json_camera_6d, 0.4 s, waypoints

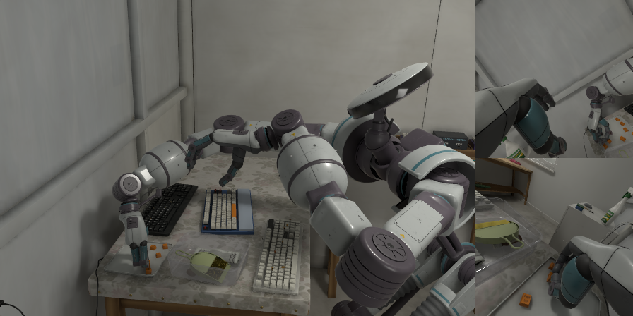R -294 337 1560, 13 92 36, 12 34 -93, 0, tips 25 51 132, 27 71 135, 9 54 93. L -78 34 1326, -53 78 34, 84 53 10, 77, tips 21 -9 153, 30 -107 154, 6 -107 154. Base. Camera 873, 1 -94 -34
{"right": {"position": [-0.294, 0.337, 1.560], "rotation": [0.984, -0.167, 0.065, 0.120, 0.343, -0.932], "gripper": 0.000, "thumb": [0.025, 0.051, 0.132], "index": [0.027, 0.071, 0.135], "middle": [0.009, 0.054, 0.093]}, "left": {"position": [-0.078, 0.034, 1.326], "rotation": [0.101, -0.342, 0.934, 0.843, 0.528, 0.102], "gripper": 0.077, "thumb": [0.021, -0.009, 0.153], "index": [0.030, -0.107, 0.154], "middle": [0.006, -0.107, 0.154]}, "base": [0.000, 0.000, 0.000]}

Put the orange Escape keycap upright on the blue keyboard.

{"right": {"position": [-0.293, 0.330, 1.558], "rotation": [0.984, -0.166, 0.065, 0.120, 0.343, -0.932], "gripper": 0.001, "thumb": [0.024, 0.040, 0.133], "index": [0.026, 0.078, 0.135], "middle": [0.008, 0.054, 0.092]}, "left": {"position": [-0.078, 0.034, 1.326], "rotation": [0.101, -0.342, 0.934, 0.843, 0.528, 0.102], "gripper": 0.078, "thumb": [0.022, -0.009, 0.153], "index": [0.030, -0.107, 0.154], "middle": [0.006, -0.107, 0.154]}, "base": [0.000, 0.000, 0.000]}
